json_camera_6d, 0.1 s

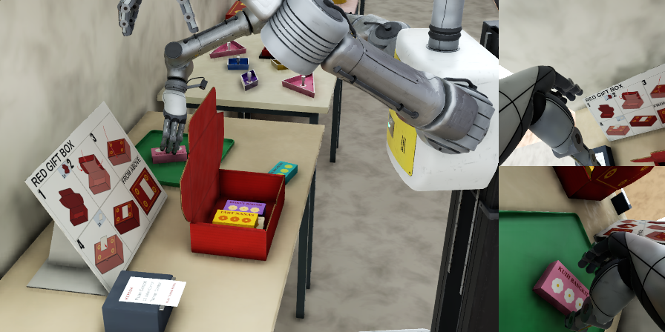R -229 -69 1943, -30 87 39, 19 45 -87, 74, tips 11 6 134, 25 96 135, 7 96 135, -11 97 131. L -167 -266 1269, 1 89 46, 100 -3 5, 104, tips 9 10 133, 25 -112 135, 6 -113 135, -11 -113 131. Base. Camera 895, 0 -89 -46
{"right": {"position": [-0.229, -0.069, 1.943], "rotation": [0.937, 0.185, 0.298, 0.188, 0.453, -0.872], "gripper": 0.074, "thumb": [0.011, 0.006, 0.134], "index": [0.025, 0.096, 0.135], "middle": [0.007, 0.096, 0.135], "ring": [-0.011, 0.097, 0.131]}, "left": {"position": [-0.167, -0.266, 1.269], "rotation": [-0.058, -0.461, 0.886, 0.998, -0.031, 0.049], "gripper": 0.104, "thumb": [0.009, 0.010, 0.133], "index": [0.025, -0.112, 0.135], "middle": [0.006, -0.113, 0.135], "ring": [-0.011, -0.113, 0.131]}, "base": [0.000, 0.000, 0.000]}

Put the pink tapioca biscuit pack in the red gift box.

{"right": {"position": [-0.228, -0.051, 1.954], "rotation": [0.936, 0.187, 0.297, 0.187, 0.453, -0.872], "gripper": 0.063, "thumb": [0.012, 0.012, 0.134], "index": [0.025, 0.088, 0.135], "middle": [0.007, 0.089, 0.135], "ring": [-0.011, 0.090, 0.131]}, "left": {"position": [-0.168, -0.267, 1.270], "rotation": [-0.058, -0.460, 0.886, 0.998, -0.032, 0.049], "gripper": 0.104, "thumb": [0.009, 0.010, 0.133], "index": [0.025, -0.112, 0.135], "middle": [0.006, -0.113, 0.135], "ring": [-0.011, -0.113, 0.131]}, "base": [0.000, 0.000, 0.000]}
